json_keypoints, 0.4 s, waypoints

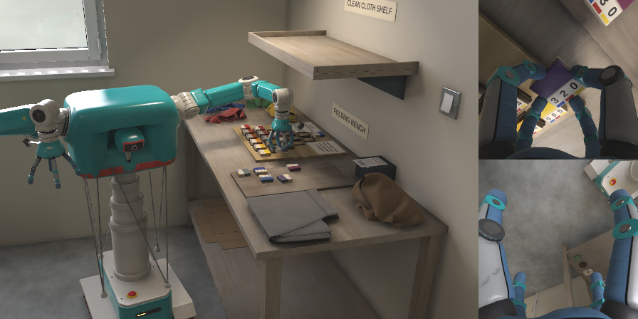R 419 -317 956, 0 1 -100, 0 100 1, 126, tips 0 -73 123, 72 0 123, 0 72 123, -72 0 123. L 313 591 876, 2 0 -100, 98 -22 2, 41, tips 0 26 123, 27 0 123, 0 -28 123, -28 0 123. Base. Camera 1997 -447 1623, -83 41 -38, 44 90 1
{"right": {"points": [418.7, -318.5, 1076.2, 418.9, -390.3, 955.5, 418.9, -244.2, 957.0], "thumb": [0.0, -72.6, 123.2], "index": [72.4, 0.0, 123.3], "middle": [0.0, 72.4, 123.3], "ring": [-72.4, 0.0, 123.3]}, "left": {"points": [310.8, 591.0, 995.9, 342.4, 584.0, 876.3, 282.9, 597.5, 875.4], "thumb": [0.0, 26.3, 123.0], "index": [27.0, 0.0, 122.8], "middle": [0.0, -28.0, 122.8], "ring": [-27.5, 0.0, 122.5]}, "base": [0.0, 0.0, 0.000]}

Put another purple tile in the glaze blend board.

{"right": {"points": [418.7, -318.6, 1076.2, 419.0, -390.4, 955.5, 419.1, -244.3, 957.0]}, "left": {"points": [194.3, 679.6, 995.2, 218.2, 674.4, 875.5, 172.8, 684.8, 875.0], "thumb": [0.0, 15.6, 119.2], "index": [13.1, 0.0, 117.5], "middle": [0.0, -12.2, 117.1], "ring": [-13.6, 0.0, 117.3]}}
